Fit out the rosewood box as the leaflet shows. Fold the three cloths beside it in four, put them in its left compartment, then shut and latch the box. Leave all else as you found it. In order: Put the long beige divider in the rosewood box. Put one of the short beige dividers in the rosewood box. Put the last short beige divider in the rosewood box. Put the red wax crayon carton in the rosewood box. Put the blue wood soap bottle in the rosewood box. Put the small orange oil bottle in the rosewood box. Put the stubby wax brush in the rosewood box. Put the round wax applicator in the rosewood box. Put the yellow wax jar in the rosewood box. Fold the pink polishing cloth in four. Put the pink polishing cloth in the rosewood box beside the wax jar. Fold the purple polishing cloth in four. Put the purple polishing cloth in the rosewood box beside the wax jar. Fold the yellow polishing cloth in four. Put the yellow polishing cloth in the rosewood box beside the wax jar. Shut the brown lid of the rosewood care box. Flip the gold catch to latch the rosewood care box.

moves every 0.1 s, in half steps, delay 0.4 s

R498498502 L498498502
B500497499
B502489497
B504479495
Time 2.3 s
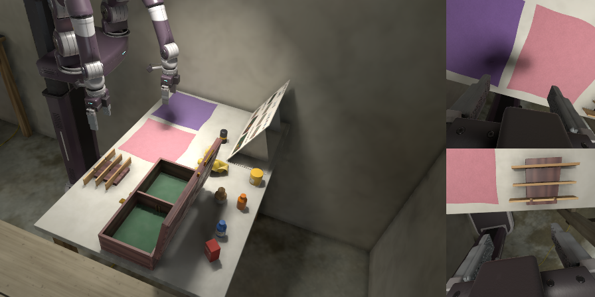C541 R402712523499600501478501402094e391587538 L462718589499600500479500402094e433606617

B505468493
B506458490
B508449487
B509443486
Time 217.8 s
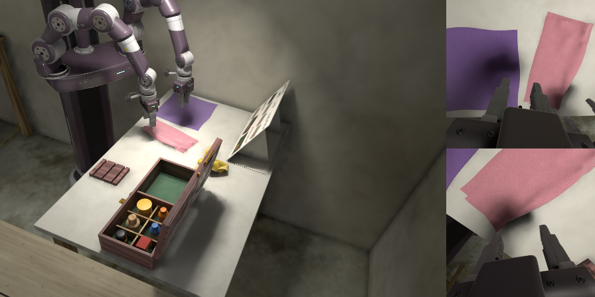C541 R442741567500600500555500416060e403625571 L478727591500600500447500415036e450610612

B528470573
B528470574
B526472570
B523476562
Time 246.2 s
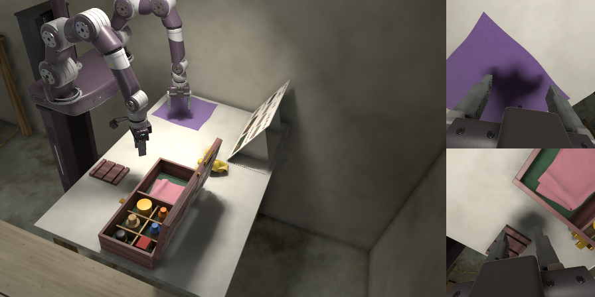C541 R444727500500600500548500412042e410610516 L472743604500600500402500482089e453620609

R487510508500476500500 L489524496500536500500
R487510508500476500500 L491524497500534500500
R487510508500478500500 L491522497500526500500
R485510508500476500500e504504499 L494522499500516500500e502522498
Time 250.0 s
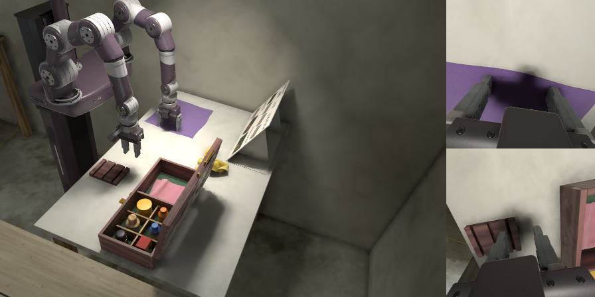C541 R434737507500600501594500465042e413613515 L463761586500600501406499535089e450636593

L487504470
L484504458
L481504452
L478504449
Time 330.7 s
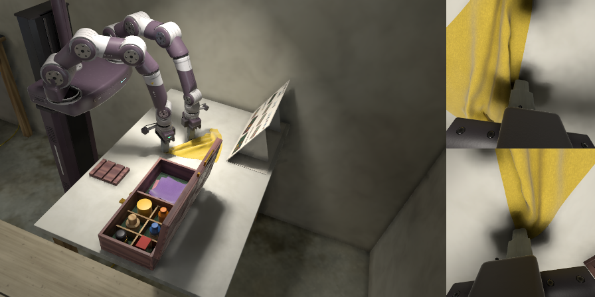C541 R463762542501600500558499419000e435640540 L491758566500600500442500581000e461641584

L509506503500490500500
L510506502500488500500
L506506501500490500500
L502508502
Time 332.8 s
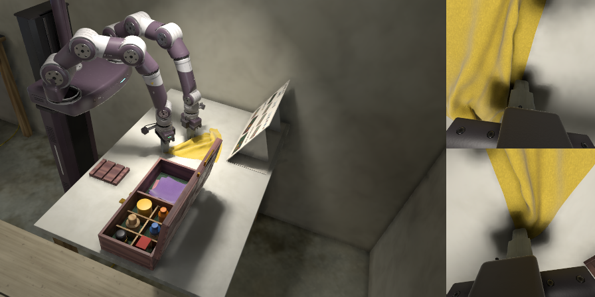C541 R462762542501600500558499419000e435640540 L490761569500600499426501567000e462642586

L463506524500474502500
L463506522502474502500
L463506520502474502500
L462506516500474502500
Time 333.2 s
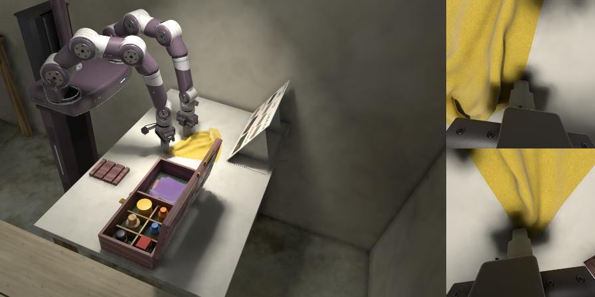C541 R462762542501600500558499419000e435640540 L485761573501600499415501553000e461640587

L462506516500476502500
L464506514500476502500
L465506511500478502500
L469506509500482502500
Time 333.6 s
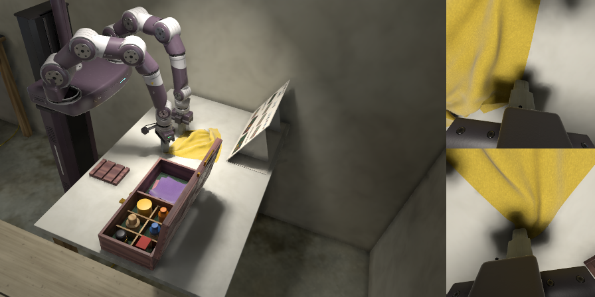C541 R462762542501600500558499419000e435640540 L478761577501600500407501536000e460638588

L473506508500484502500
L475506508500484502500
L477506506502486502500
L479506505502488502500
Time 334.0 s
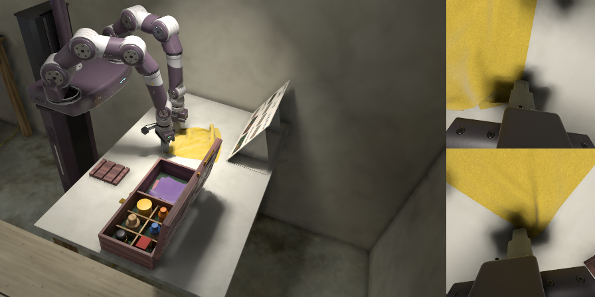C541 R462762542501600500558499419000e435640540 L472761579501600499402501520000e458636588

L482506505502492502500
hold
hold
hold
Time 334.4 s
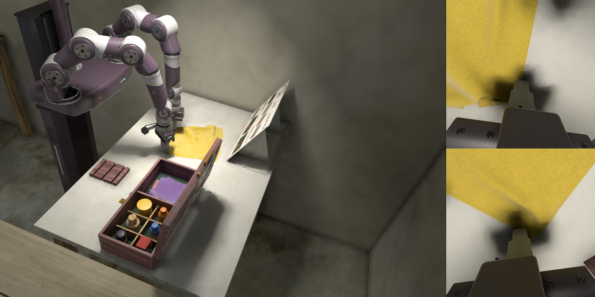C541 R462762542501600500558499419000e435640540 L468761580501600499401501510000e457636587

L494498503
L494490503
L498482502500504500500
L501476504500510500500
L507480507500520500500
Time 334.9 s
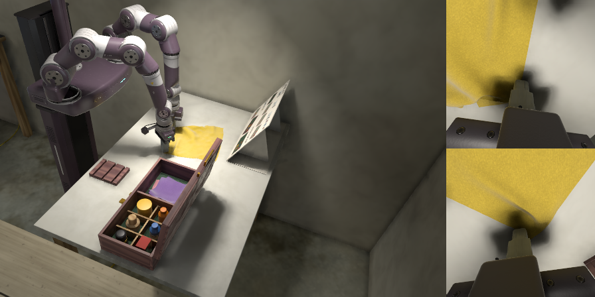C541 R462762542501600500558499419000e435640540 L467761580501600500400501508000e457636587

L512488510500528500500
L514492510500534500500
L514492512500536500500
L514492512500536500500
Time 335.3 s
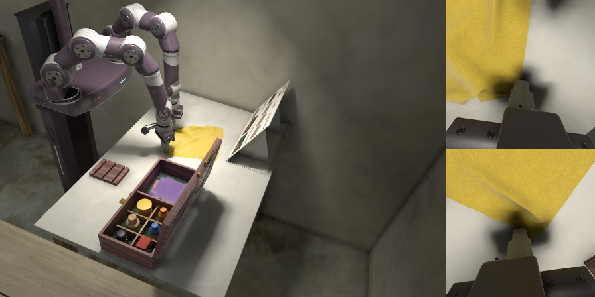C541 R462762542501600500558499419000e435640540 L467758581500600500401500511000e456633588

L514492512500536500500
L514492510502536500500
L514492512502536500500
L514494512500536500500
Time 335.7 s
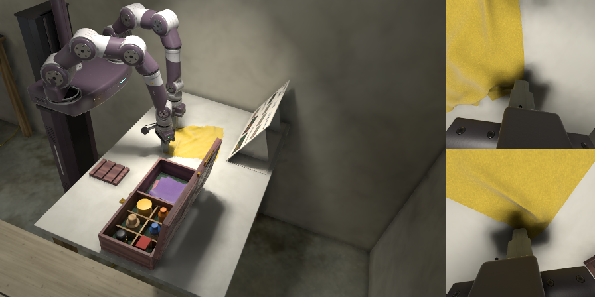C541 R462762542501600500558499419000e435640540 L470756583500600500406500533000e457631590

L514498510500536500500
L513502508500534500500
L513506508500534498500
L513506508500536498500
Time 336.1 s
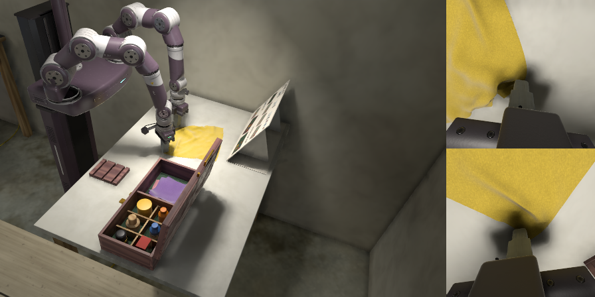C541 R462762542501600500558499419000e435640540 L473754586500600500418500557000e458630593

L513504508502536500500
L513504508502536500500
L511506508500534500500
L511506508500534500500
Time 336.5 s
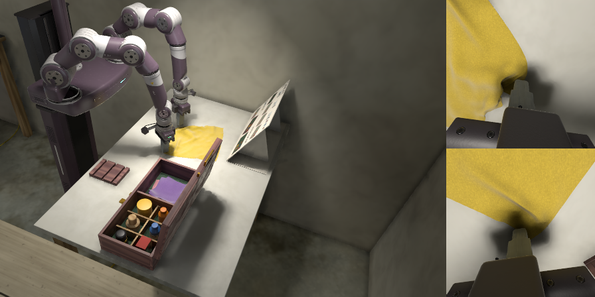C541 R462762542501600500558499419000e435640540 L476755588500600500435500576000e460631595

L511506508500530498500
L507510505500520498500
L500514502
L498514500500502500500
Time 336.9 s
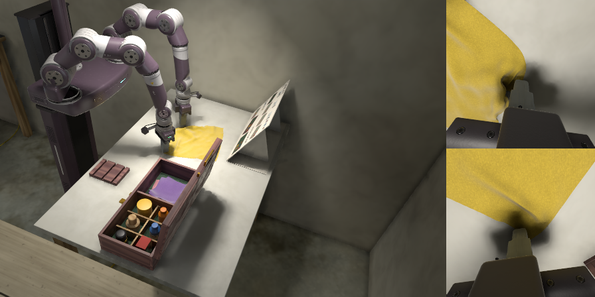C541 R462762542501600500558499419000e435640540 L479756590499600500457500590000e462632597

L498512500
L500510498
L498510498
L498506500
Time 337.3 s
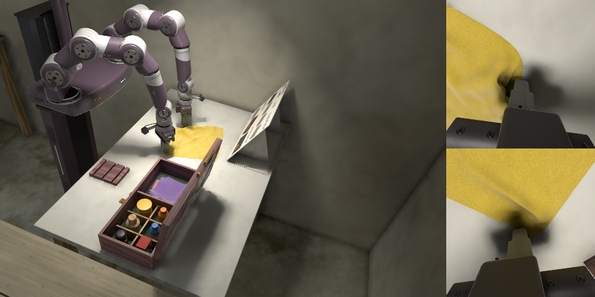C541 R462762542501600500558499419000e435640540 L481758591500600500471500596000e463635598

L498506500
hold
hold
L496506503500494500500
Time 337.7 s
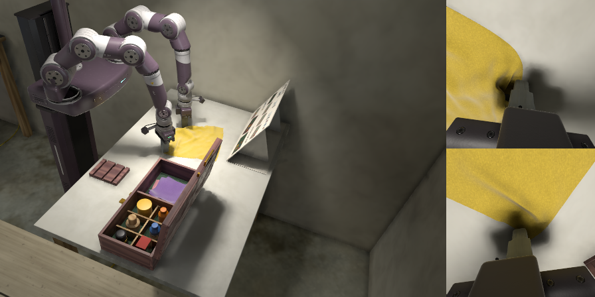C541 R462762542501600500558499419000e435640540 L481761591500600500471500596000e464637597

L493506505500486500500
L489506508500476500500
L487506510500470500500
L484506513500466502500
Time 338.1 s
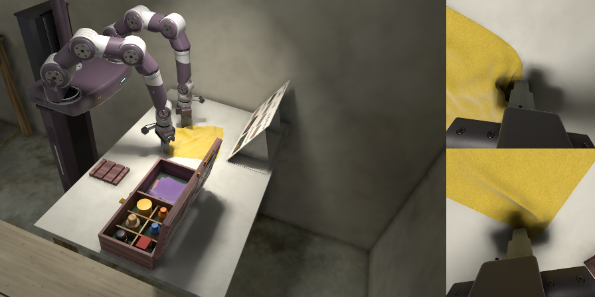C541 R462762542501600500558499419000e435640540 L481761591500600500471500596000e464637597

L482506513502464502500
L480506513502462502500
L481506511500462500500
L481506511500462500500
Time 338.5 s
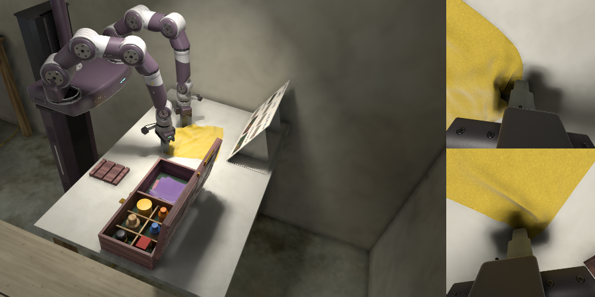C541 R462762542501600500558499419000e435640540 L480761592501600499455501589000e464636598

L480506513500462502500
L477506511500462502500
L477506509500462502500
L475506508500462502500
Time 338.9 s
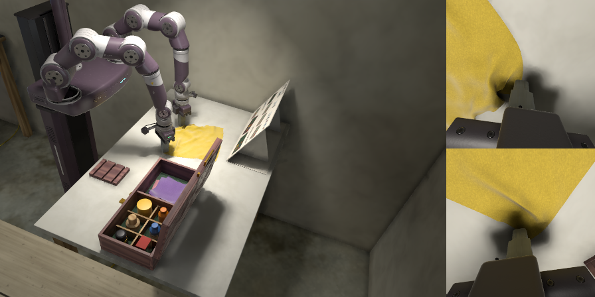C541 R462762542501600500558499419000e435640540 L477761594501600499433501574000e464636599

L475506508500462502500
L473506508500462502500
L475506506500462502500
L475506506500462502500
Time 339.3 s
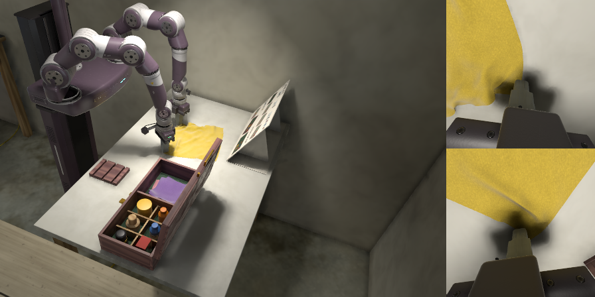C541 R462762542501600500558499419000e435640540 L473761596500600499415501553000e463635599

L475506506502464502500
L477506506502468502500
L481506505500476502500
L486506504500486500500
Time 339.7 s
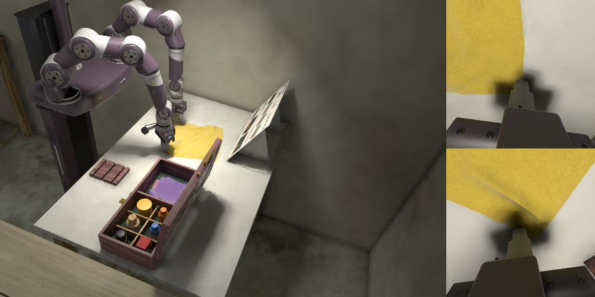C541 R462762542501600500558499419000e435640540 L469761596501600499404501529000e460635600

hold
L494506501500498502500
hold
hold
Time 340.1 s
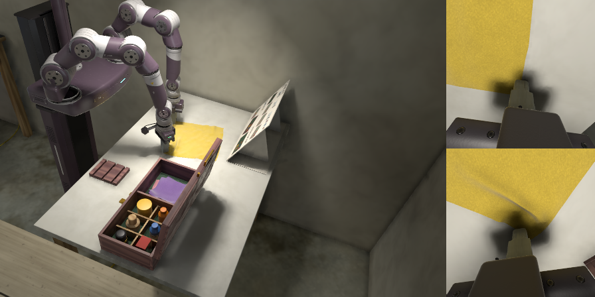C541 R462762542501600500558500419000e435640540 L466761597501600500400501509000e458635600

R494508499500490502500
R492508499500480502500
R492508499500472500500
R492508499500468500500
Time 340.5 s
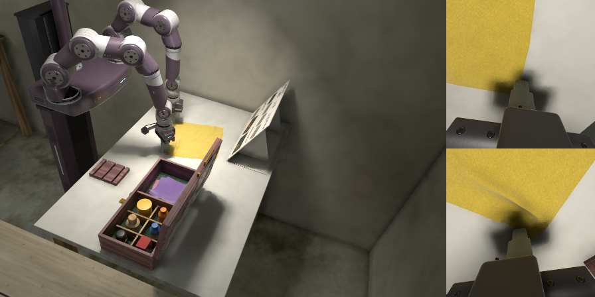C541 R462762542501600500558499419000e435640540 L466761597501600500400501507000e457635601

R492506499500466500500
R492506499500464500500
R492506499500464500500
R492506499500466500500
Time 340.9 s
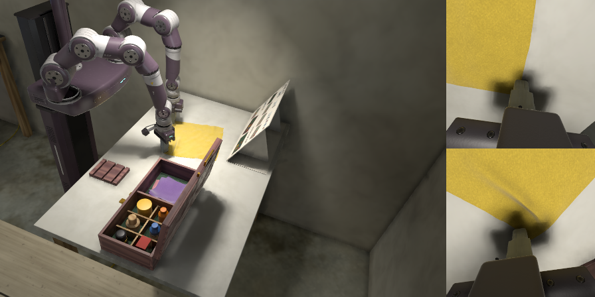C541 R462762542501600500570499428000e435640540 L466761597500600500400500507000e457635601

R493506497500466502500
R493506497500466502500
R494506499500466500500
R492506499498466500500
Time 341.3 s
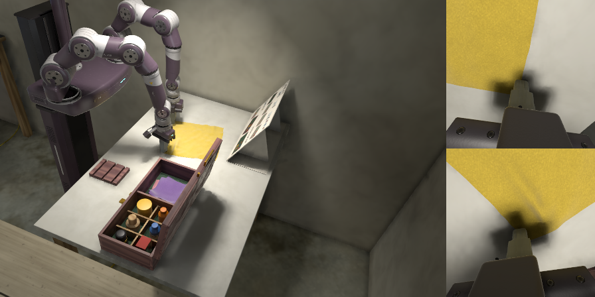C541 R461762542501600500585499448000e434640540 L466761597500600500400500507000e457635601

R494506499498468500500
R494506499500472500500
hold
R494506499500494500500
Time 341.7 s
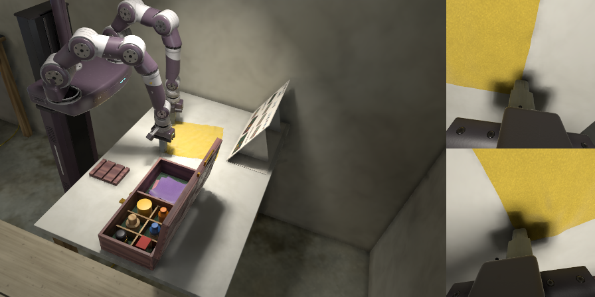C541 R461762542500600500595500470000e434640540 L466761597500600500400500507000e457635601

hold
hold
R496500499 L494502501
R496494499 L494496501
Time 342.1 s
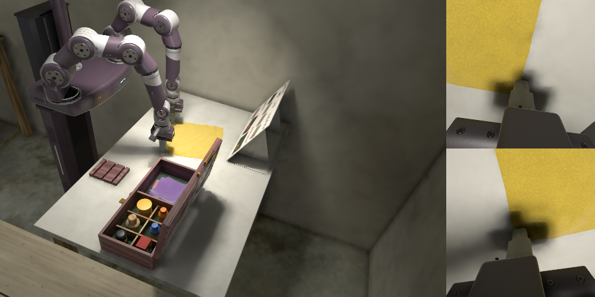C541 R460762542501600500599499485000e434640540 L466761597500600500400500507000e457635601

R496488499 L496490501
R496482501 L498486500
R498482500 L498486500
R498486500 L498488500
R498492500 L498492500
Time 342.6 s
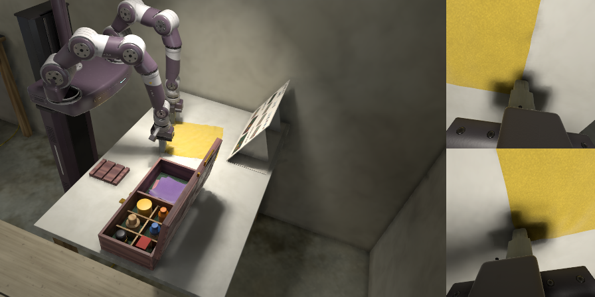C541 R460762542500600500599500485000e434639540 L465761597500600500400500507000e457635601

hold
hold
hold
R508492499500500500540 L508492499500502500540
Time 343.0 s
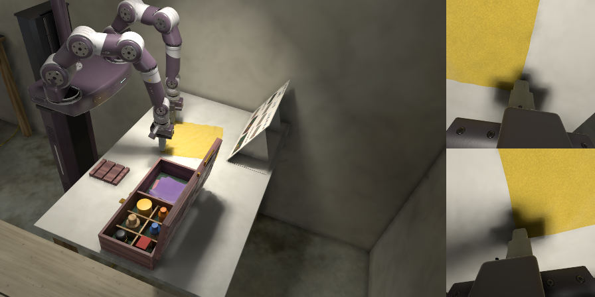C541 R460759542501600500599499485000e433636540 L465758597500600500400500507000e457632601

R518486497500500500540 L518486497500502500540
R524482496500498500540 L524484496500502500540
R526482496500498500514 L526482496500504500514
R526480496 L528480496
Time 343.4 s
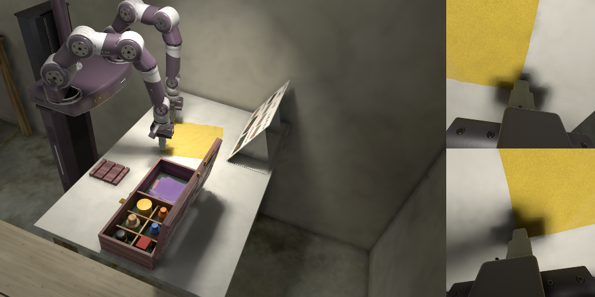C541 R460758542500600500599500485000e433636540 L466758597500600500400500507000e457632601

R528480496 L529480494500504500500
R538476494500498500500 L537478492500504500500
R544476495 L545478493
R546482495 L550484495502502498500
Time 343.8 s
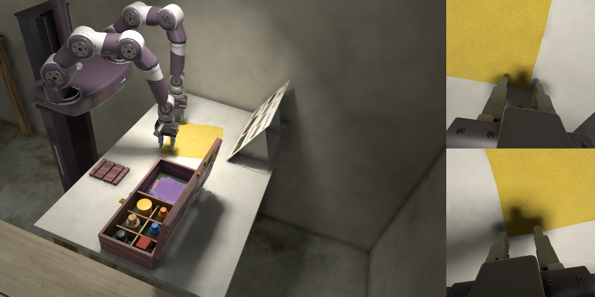C541 R465755541500600500599500486042e433635539 L471754597500600499400500510042e461629600

R544490495 L549490493
R544494495 L547494493
R544494495 L547494493
R542494496 L545494493
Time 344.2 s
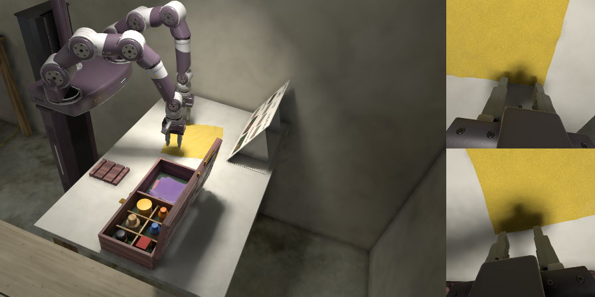C541 R474750540500600500599500487042e434635539 L480750596500600500401500512042e464625601

R538492496 L541494492
R528494496 L531494493
R518496497 L522496497
hold
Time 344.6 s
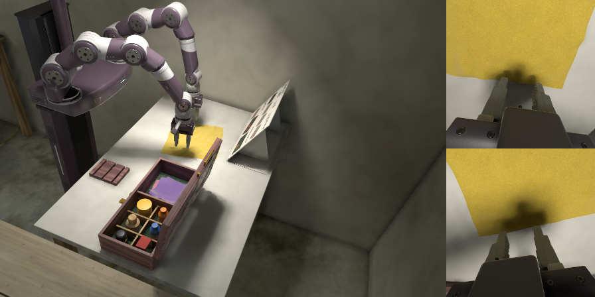C541 R483749539499600500599501487042e437638538 L490749594500600500401500513042e465627602

hold
R498498498
hold
R498502500 L498500498
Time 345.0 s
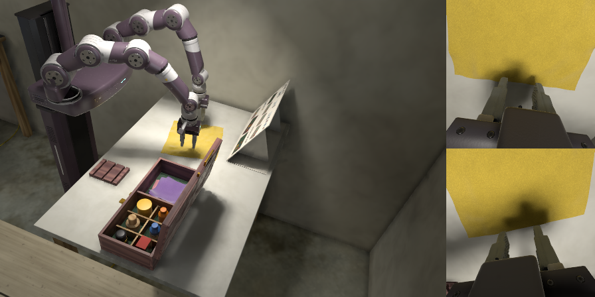C541 R489748539500600500599500487042e439642538 L497748593500600500401500513042e467629602

R498510500 L498508498
R498518500 L498518500
R498528500 L500528500
R498536500 L500534498
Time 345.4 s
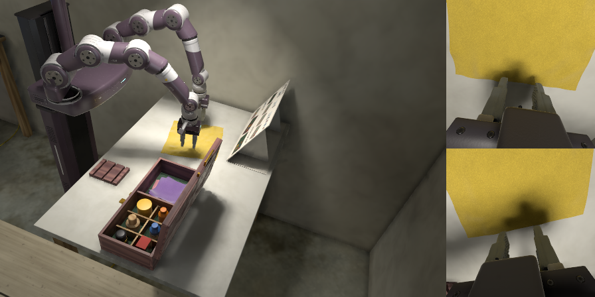C541 R489748539500600500599500487042e439642537 L497748593500600500401500513042e467629602

R500540500 L500536498
R498536500 L498534500
R498526500 L496524501
R498516500 L496516501
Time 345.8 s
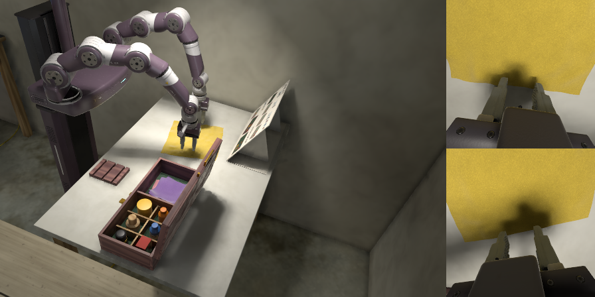C541 R489753539500600500599500487042e440645538 L497753593500600500401500513042e468632602

R498512500 L498512498
R498510500 L500510498
R498508500 L498506500
R498504500 L498506500
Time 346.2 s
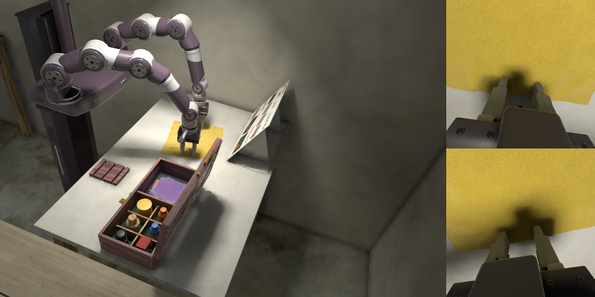C541 R489760539500600500599500487042e441651538 L497759593500600500401500513042e470638601

hold
hold
R498502500500500500497 L498506500500500500497
L498506500500500500508
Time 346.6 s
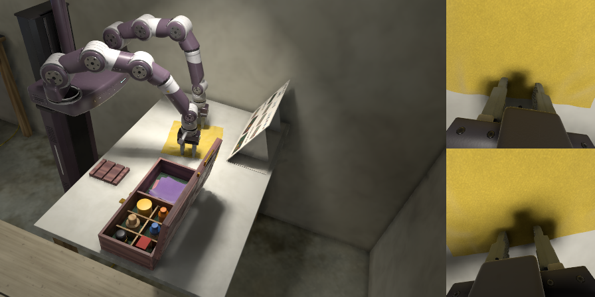C541 R489762539500600500599500487042e442653538 L497761593500600500401500513042e471640601

R500502500500500500497 L498506500500500498497
hold
R498502498500500498497
L500506500500500500497
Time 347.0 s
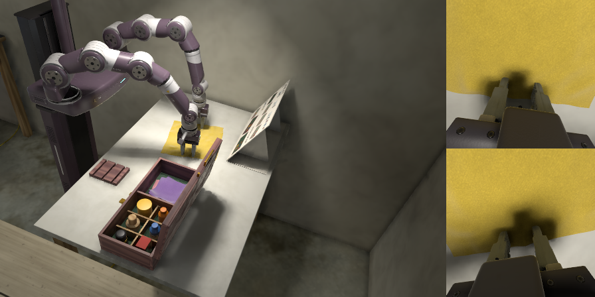C541 R489762539500600500599500487039e442654538 L497761593499600500401499513039e471640601

R498502500502500500497
L498506500500500498497
R500502500500500500497
L498506500498500500497
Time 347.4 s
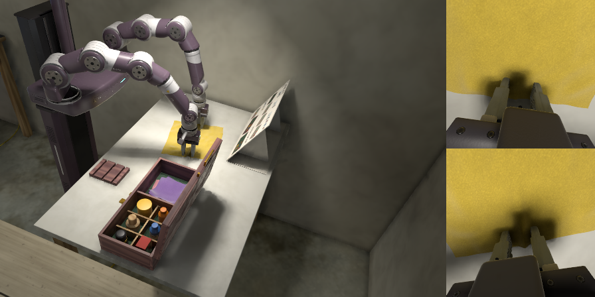C541 R489762539500600500599500487033e442654538 L497761593500600500401500512034e471640601

R498502500500500498497
L498506500500500498497
R498502498500500500497
L498506500500500500497
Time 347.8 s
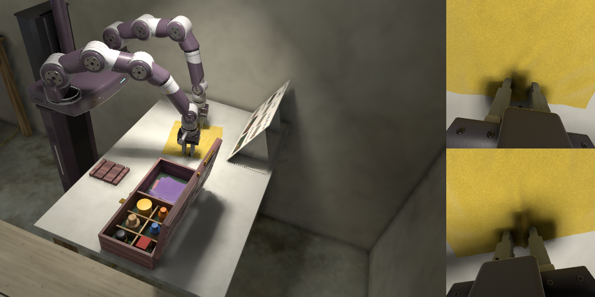C541 R489762539500600500599500487027e442654538 L497761593500600500401500512028e471640601

R498502500500500500497
L498506500500500498497
R498502500500500500497
L498506500500502500497
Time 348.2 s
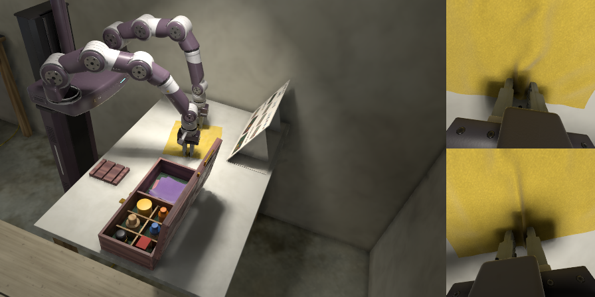C541 R489762539500600500599500487021e442654538 L497761593500600500401500512022e471640601

R498502500500500500497
L500506500500500500497
R500502500500500500497
L498506500498500498497
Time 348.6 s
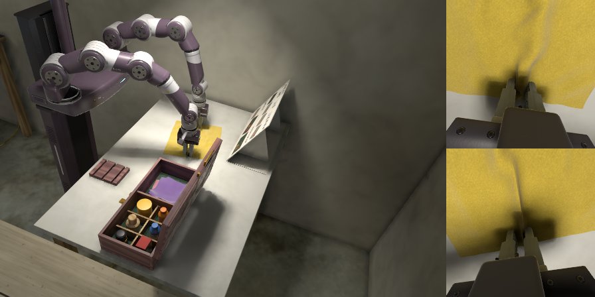C541 R489762539500600500599500487015e442654538 L497761593500600500401500512017e471640601

R498502500502500500497
L498506500500500500497
R498502498500500500497
hold
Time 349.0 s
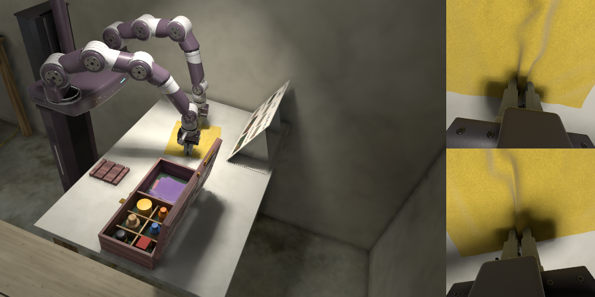C541 R489762539500600500599500487009e442654538 L497761593500600500401500513012e471640601

hold
R498502500500500500508
L498506500500500500496
L498506500500500500508
